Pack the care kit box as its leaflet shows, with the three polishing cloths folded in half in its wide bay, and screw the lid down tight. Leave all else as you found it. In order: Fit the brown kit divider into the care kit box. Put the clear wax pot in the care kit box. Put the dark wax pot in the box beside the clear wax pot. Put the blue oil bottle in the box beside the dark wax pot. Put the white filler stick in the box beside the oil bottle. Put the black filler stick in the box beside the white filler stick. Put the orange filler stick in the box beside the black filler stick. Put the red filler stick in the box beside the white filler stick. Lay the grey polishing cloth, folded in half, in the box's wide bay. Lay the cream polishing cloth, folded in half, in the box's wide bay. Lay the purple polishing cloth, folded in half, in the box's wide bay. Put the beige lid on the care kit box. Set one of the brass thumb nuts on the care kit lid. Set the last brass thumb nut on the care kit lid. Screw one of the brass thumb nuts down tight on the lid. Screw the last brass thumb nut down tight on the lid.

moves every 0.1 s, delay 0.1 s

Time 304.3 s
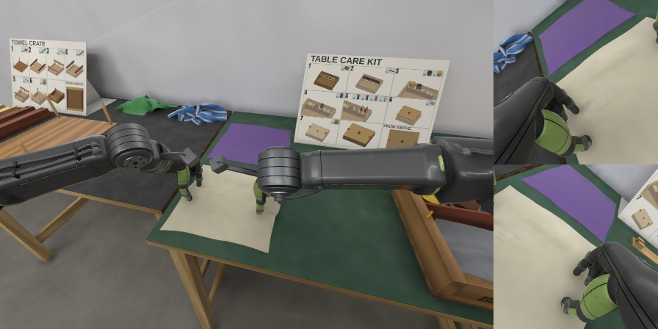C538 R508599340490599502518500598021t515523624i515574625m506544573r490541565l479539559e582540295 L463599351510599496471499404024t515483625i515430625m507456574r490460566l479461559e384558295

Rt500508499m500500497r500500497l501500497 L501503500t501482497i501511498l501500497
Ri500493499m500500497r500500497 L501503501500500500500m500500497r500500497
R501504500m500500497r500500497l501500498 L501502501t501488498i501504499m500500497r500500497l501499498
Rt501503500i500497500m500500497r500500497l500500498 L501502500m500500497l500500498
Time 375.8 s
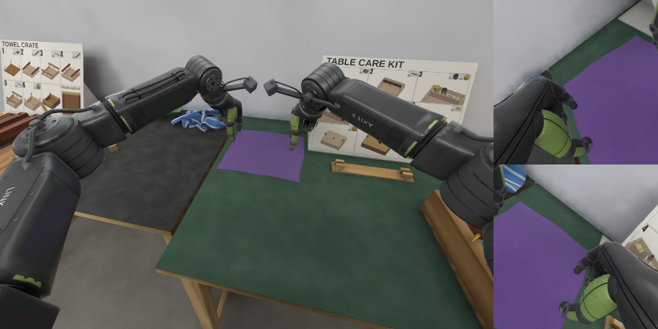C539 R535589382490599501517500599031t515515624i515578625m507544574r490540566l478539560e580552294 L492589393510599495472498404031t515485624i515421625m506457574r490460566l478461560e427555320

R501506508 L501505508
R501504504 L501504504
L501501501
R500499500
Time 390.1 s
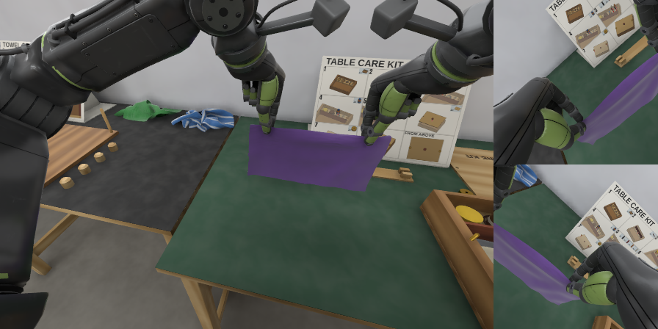C539 R554551324494600501506500600000t516545625i516558626m506545563r490543556l478542551e616536264 L511551334505600498461501408000t516462623i517448624m507454562r490457556l478458551e428532315

R510495475500498499500 L510496475500501500500
R509496476 L509496476500502500500
R508497478499499499500 L508496478
R508497481 L508497479499501501500
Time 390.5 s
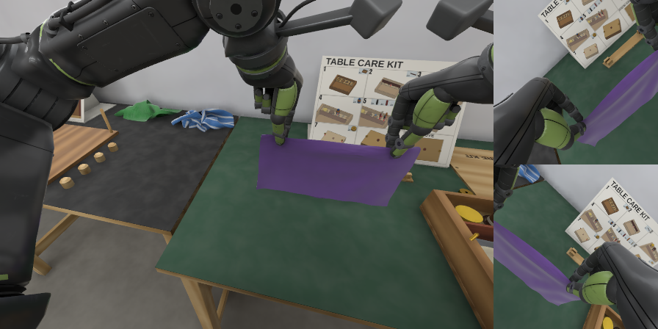C539 R557543316495600501503499600000t516545625i516558626m506545563r490543556l478542551e620529260 L514543326505600499461501408000t516462623i517448624m507454562r490457556l478458551e431521316

R506496483500499500500 L506497482500501501500
R505497485500499500500 L505497485500501500500
R504497487 L504498487500501500500
R503497490 L503498489
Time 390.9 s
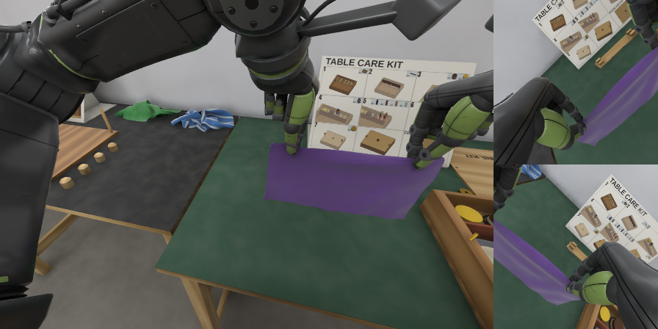C539 R561542309495600500501500600000t516545625i516558626m506545563r490543556l478542551e624530255 L517542318504600498460500408000t516462623i517448624m507454562r490457556l478458551e436518316

R502498493 L502498492
R501499495 L501498495
R500499497500499499500
hold
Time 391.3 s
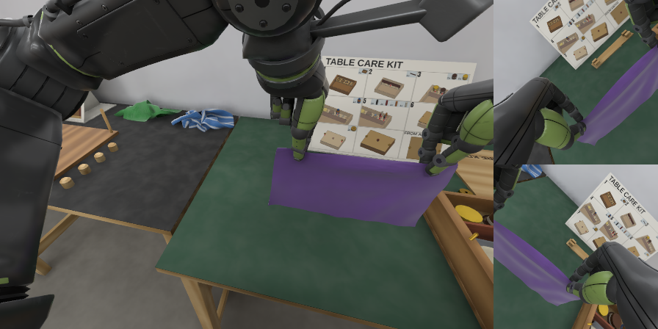C539 R561543304495600500502500600000t516545625i516558626m506545563r490543556l478542551e623532251 L518543314504600499459500409000t516462623i517448624m507454562r490457556l478458551e436518315

hold
hold
hold
R498499499 L498500499
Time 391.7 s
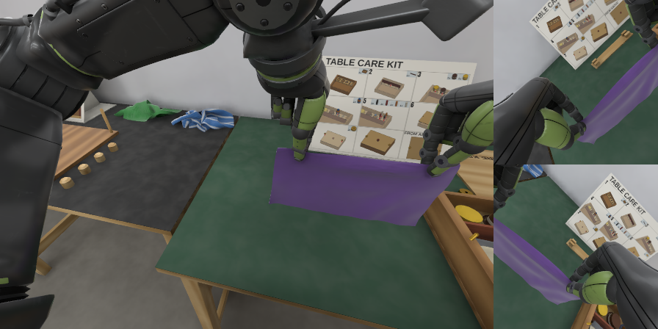C539 R562541305496600500500500600000t516545625i516558626m506545563r490543556l478542551e625531252 L519541315504600499459500409000t516462623i517448624m507454562r490457556l478458551e438516316

R497499500 L497500500
R497499500
hold
hold
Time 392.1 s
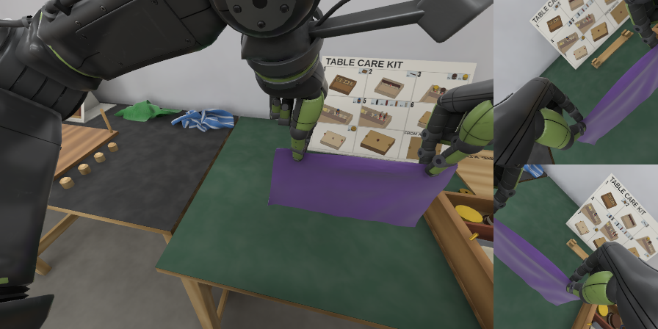C539 R562541306496600500500500600000t516545625i516558626m506545563r490543556l478542551e625530253 L519542315504600498459500409000t516462623i517448624m507454562r490457556l478458551e437517316

hold
hold
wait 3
B500498500
B499492500
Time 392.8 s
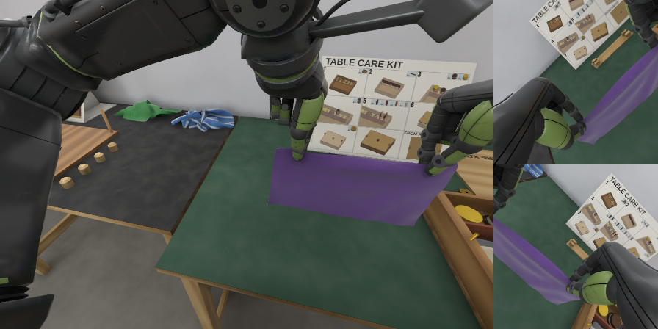C539 R562541306496600500500500600000t516545625i516558626m506545563r490543556l478542551e625530253 L519542315504600498459500409000t516462623i517448624m507454562r490457556l478458551e437517316

B498483500
B497474500
R504499498500500501500 B497466500
R503499498 B496459501
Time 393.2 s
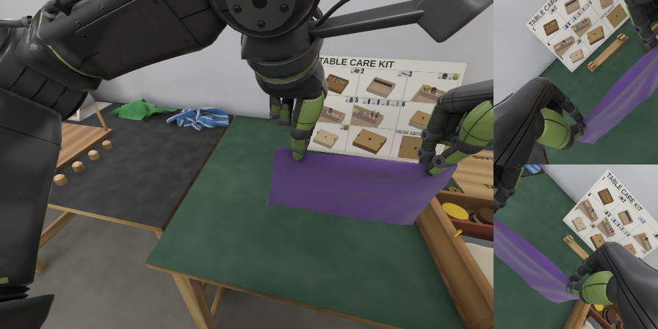C538 R565544299496600500502500600000t516545625i516558626m506545563r490543556l478542551e626533246 L522544309504600498458500409000t516462623i517448624m507454562r490457556l478458551e440519312

B495452501
B494447501
B494443500
B493439500
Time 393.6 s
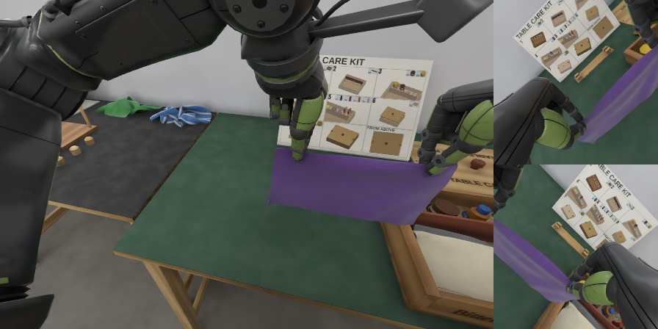C539 R564543303496600500501500600000t516545625i516558626m506545563r490543556l478542551e624532251 L521544312504600498459500409000t516462623i517448624m507454562r490457556l478458551e437519314

B493438501
B493436501
B494438501
B494440500
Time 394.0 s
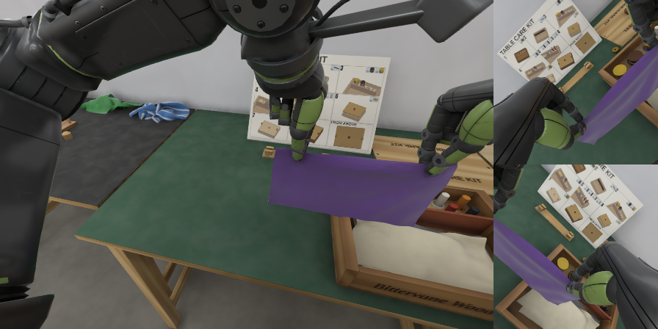C539 R565542303495600500500500600000t516545625i516558626m506545563r490543556l478542551e625531251 L522542312504600498459500409000t516462623i517448624m507454562r490457556l478458551e437517314

B494442500
B494446501
R499499499 B495452501
B495459500
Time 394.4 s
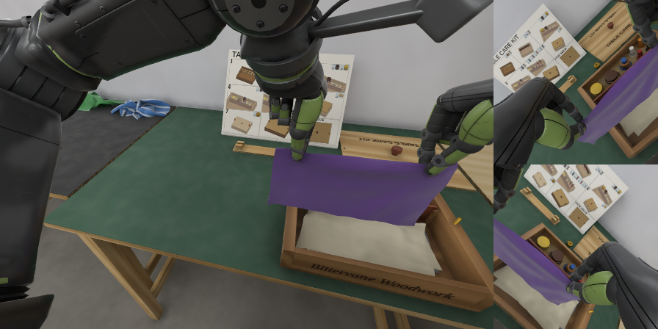C539 R564541301495600500501500600000t516545625i516558626m506545563r490543556l478542551e623530248 L521541310504600499458500409000t516462623i517448624m507454562r490457556l478458551e437516313

B496466500
B497474500
B498481500
B499490500
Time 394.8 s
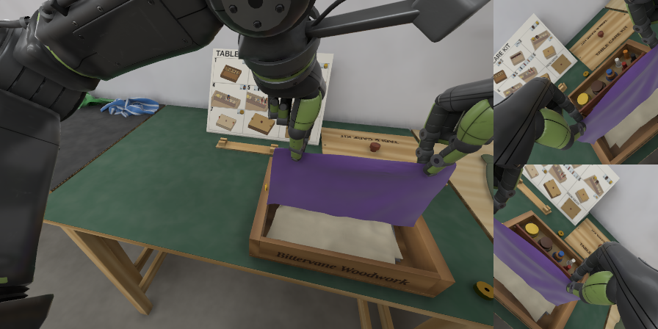C538 R564543304495600500501500600000t516545625i516558626m506545563r490543556l478542551e625532253 L521543314504600499459500409000t516462623i517448624m507454562r490457556l478458551e438518316

hold
hold
hold
hold
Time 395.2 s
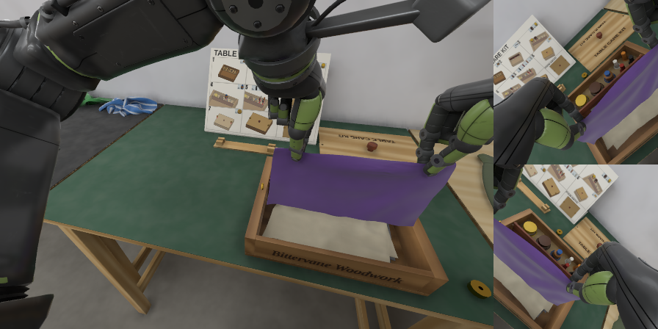C538 R561542304496600500501500600000t516545625i516558626m506545563r490543556l478542551e624531251 L518543313504600498459500409000t516462623i517448624m507454562r490457556l478458551e437518315

hold
hold
hold
hold
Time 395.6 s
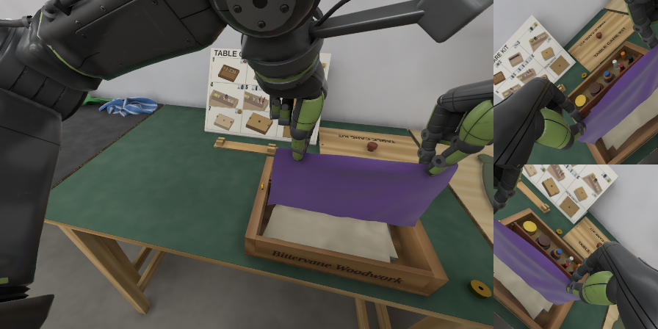C538 R562543304495600500501500600000t516545625i516558626m506545563r490543556l478542551e624532251 L519543313504600498459500409000t516462623i517448624m507454562r490457556l478458551e437518315

hold
R499501499 L499501499
R499503498 L499503498
R499506496 L499507498
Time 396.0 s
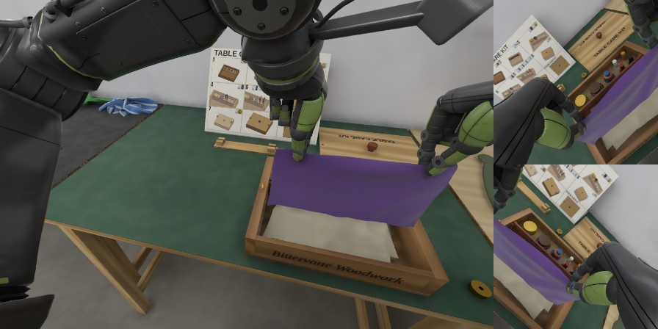C538 R562543304495600500501500600000t516545625i516558626m506545563r490543556l478542551e624532251 L519543313504600498459500409000t516462623i517448624m507454562r490457556l478458551e437518315

R499509496 L499509497
R499511496 L499511496
R499512495 L499512496500501500500
R499512495 L499512497
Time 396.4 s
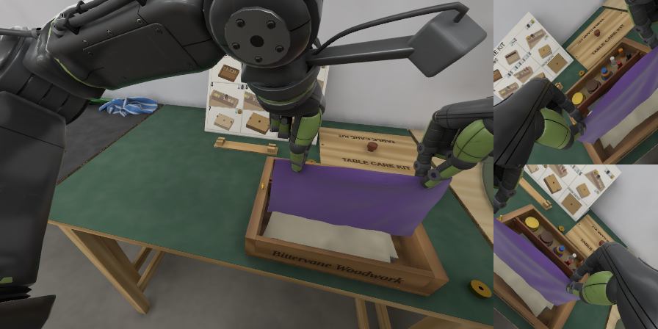C538 R562548302495600500501500600000t516545625i516558626m506545563r490543556l478542551e626534249 L519548312504600499459500409000t516462623i517448624m507454562r490457556l478458551e437519315

R499511495500501500500 L499511497
R499511495 L499511496
R499512495 L499511495
R498512494 L499511495
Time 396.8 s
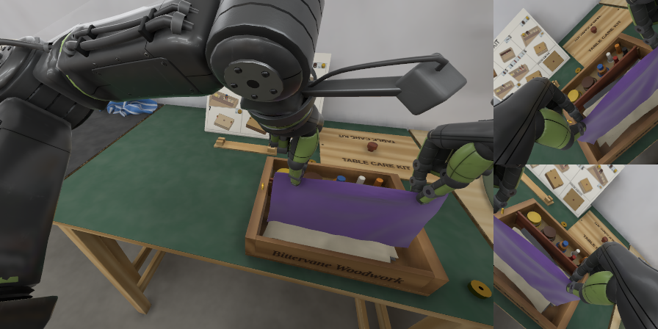C538 R562553300495600500502500600000t516545625i516558626m506545563r490543556l478542551e627537247 L519553311504600499458500409000t516462623i517448624m507454562r490457556l478458551e437522317

R498511494 L499511495
R498511494 L498511495
R498511494 L498511494
R498511495 L498511494
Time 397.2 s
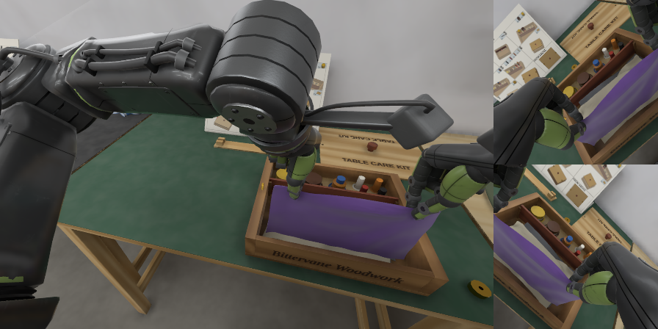C538 R561559298495600500502500600000t516545625i516558626m506545563r490543556l478542551e628539245 L519559309504600499458500409000t516462623i517448624m507454562r490457556l478458551e438524318

R498511495 L498510494
R498509495 L498509495
R498507496 L498507496
R499505497 L498505497499501499500
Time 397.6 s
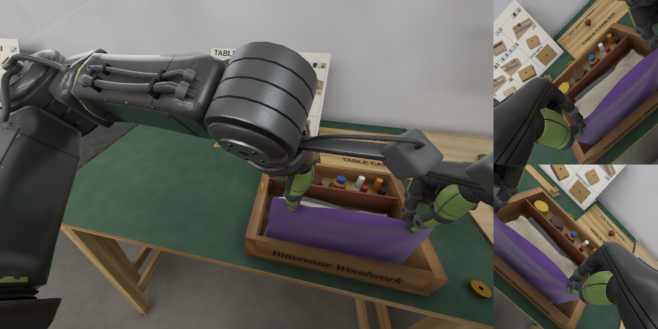C538 R561564296495600500502500600000t516545625i516558626m506545563r490543556l478542551e629541243 L518563307504600499458500409000t516462623i517448624m507454562r490457556l478458551e438526318

R499503498 L499503498
L499501499500500500500
hold
R499499499
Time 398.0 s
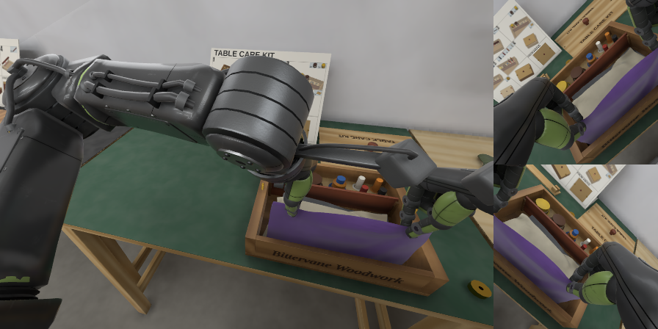C538 R561565295495600500502500600000t516545625i516558626m506545563r490543556l478542551e630542243 L518565306504600498458500409000t516462623i517448624m507454562r490457556l478458551e438527319

hold
hold
hold
hold
hold
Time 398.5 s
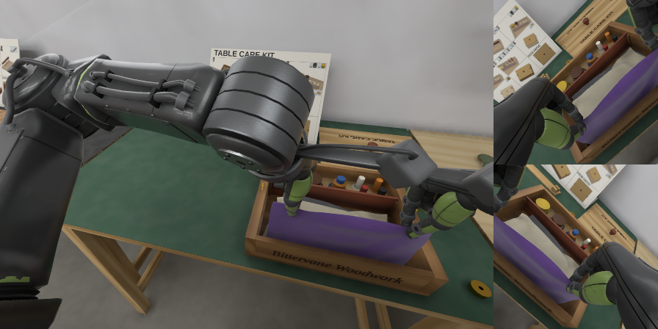C538 R561565295495600500502500600000t516545625i516558626m506545563r490543556l478542551e630542242 L518565306504600498458500409000t516462623i517448624m507454562r490457556l478458551e438527319

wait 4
R499500500 L499500500
R499502501 L499502500
R499505501 L499505501
R500506502 L499506502
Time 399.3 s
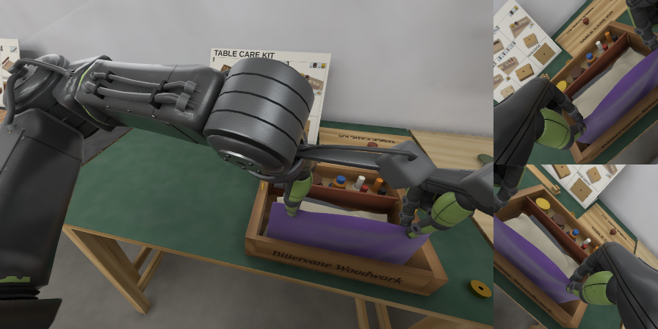C538 R561566295495600500502500600000t516545625i516558626m506545563r490543556l478542551e630542243 L518565306504600498458500409000t516462623i517448624m507454562r490457556l478458551e438527319

R500508504501500499500 L500508504501500500500
R501509506502500499500 L500509506502500499500
R501508507503500499500 L501509507503500499500
R501507508504500499500 L501508508504500499500
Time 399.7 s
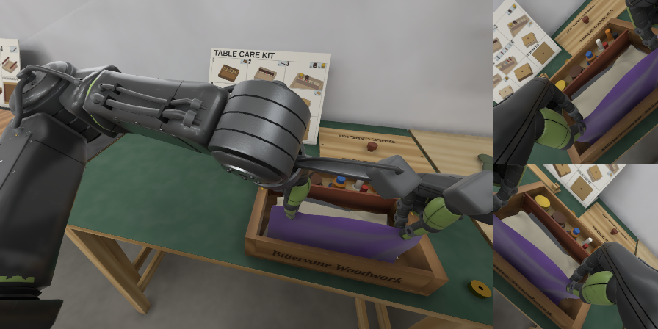C538 R562570297496600501502499600000t516545625i516558626m506545563r490543556l478542551e630544242 L519569308504600499458501409000t516462623i517448624m507454562r490457556l478458551e438529320

R501507509504500499500 L501507509504500499500
R501507509504500499500 L501507510504500499500
R502507509504500499500 L501508509504500499500
R502507509504500499500 L501507509505500499500e499503501
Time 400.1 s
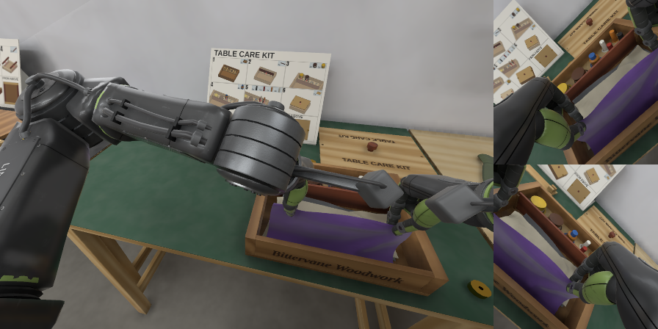C538 R563573302498600507502493600000t516545625i516558626m506545563r490543556l478542551e631547242 L520573313506600505458507410000t516462623i517448624m507454562r490457556l478458551e438532321

R501507509505500499500 L501507509505500499500e499503501
R501507510505500499500 L501507509504500499500e499504501
R501507510504500499500 L501508509504500499500e499504501
R501507509504500499500 L502507509504500498500
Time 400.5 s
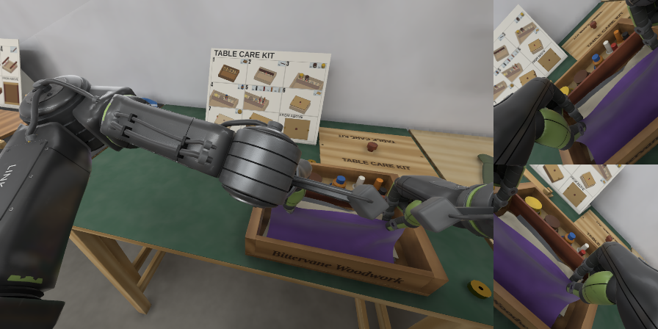C538 R564577306499599514501486599000t516545625i516558626m506545563r490543556l478542551e631550242 L521577317507599512458514410000t516462623i517448624m507454562r490457556l478458551e437534321

R501507509504500499500e500502499 L501507509504500498500
R501507509505500499500 L501507509504500499500
R502507509505500498500 L501507509504500499500
R502507509504500498500 L502507509505500499500
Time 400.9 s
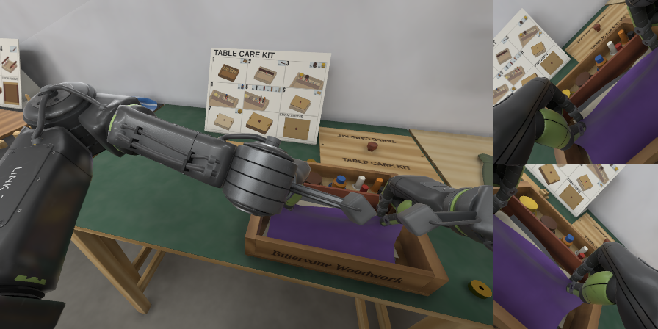C538 R565580311500598520501480598000t516545625i516558626m506545563r490543556l478542551e631551241 L522580322509598518458520411000t516462623i517448624m507454562r490457556l478458551e437536321

R501507510504500499500 L501508509505500499500
R501507510505500499500 L501508509504500499500
R501507510505500499500 L501507510504500499500
R501507509504500499500 L501507510504500498500
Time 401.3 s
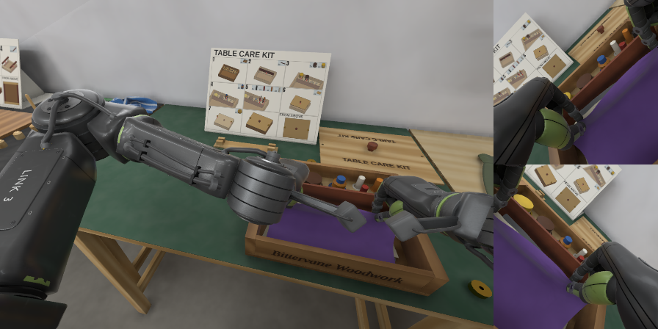C538 R566584316502597526501474597000t516545625i516558626m506545563r490543556l478542551e631554242 L523584326510597524458526413000t516462623i517448624m507454562r490457556l478458551e437539322

R502507509504500499500 L501507509504500498500
R501507508504500499500 L501507508504500499500
R501505507503500499500 L501506507504500500500
R501504507502500500500 L501504507
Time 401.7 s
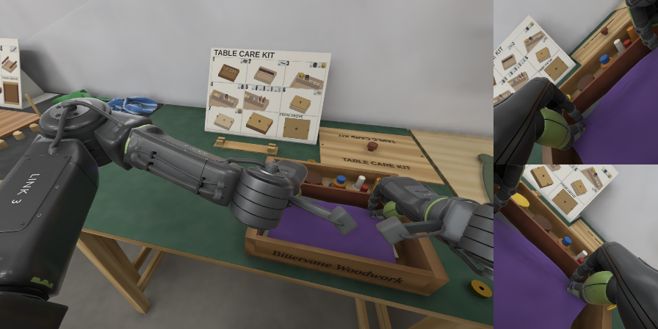C538 R567587320504595532500468595000t516545625i516558626m506545563r490543556l478542551e631557242 L524587331511595530459532415000t516462623i517448624m507454562r490457556l478458551e437542323

R500503506 L501503506501500499500
R500502505 L500503505
R500501503 L500502503
R500501502 L499500502
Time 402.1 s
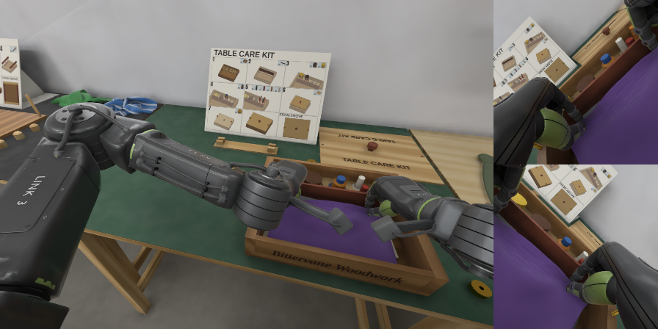C538 R568589324503594533500467594000t516545625i516558626m506545563r490543556l478542551e631558243 L525589334512594532459534415000t516462623i517448624m507454562r490457556l478458551e437544323

L499499500
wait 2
Rt503526488i505472487m500500501r500499501 Lt502478491i504521490m500501501
Rt501511495i502485494m500499505r500499502l501498502 Lt501489496i502509496m500500502r500500503l501502503
Rt500493499i500499498m500499508r500499505l500499504 Lt500502500i500495500m500503507r500502508l501502506
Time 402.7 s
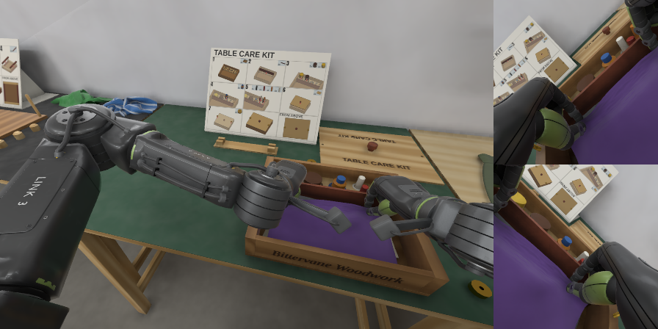C538 R568590324503594533500467594000t515544625i516557626m506545563r490543556l478542551e631558243 L525590335512594532459534415000t516462623i517448624m507455563r490457556l478458551e437544323

Rt500487500i500505500m500499509r500498506l500498505 Lt499507501i498490501m500501510r500501506l501502507
Rt500487500i499506500l500499504 Lt499508502i498489502r500501503
Rm500499504r500500502l500500502 Li498493502r500500502l500501503
Rt500497500m500500502r500500502l501500502 Li500498500m499500502r500500502l500500502
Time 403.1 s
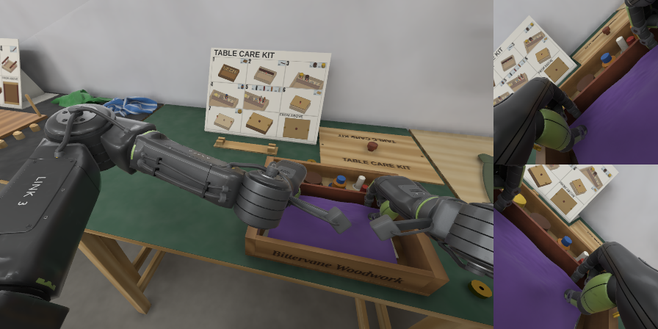C538 R568590324503594533500467594005t515532625i516561625m506544573r490541562l478539556e631558243 L525590335512594532459534415006t515468624i515438626m507456573r490459563l479461558e437544323

Rr500500502 Lt501500500
Rt500501500l500500502 Lt500499500r500500502
Rr500500502l500500502
R499498499 Lr500501501
R499497499 L499497499
R499496499r500499501 L499496499
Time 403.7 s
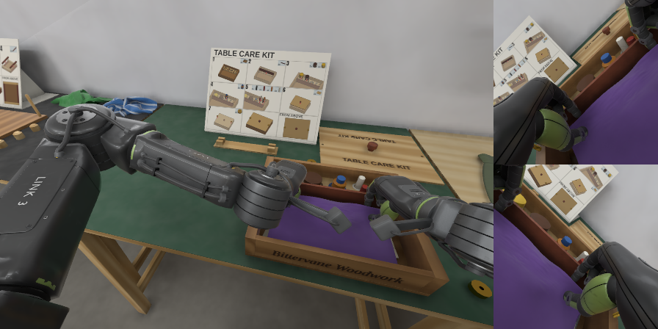C538 R568590324503594533500467594007t515531625i515563625m506544574r490541565l478539559e631558243 L525590335512594532459534415006t515469625i516438625m506456574r490459566l478461560e437544323

R499495499 L499495499
R499494499 L499494500e500493499
R499493500 L499493500
R499491500 L499492499
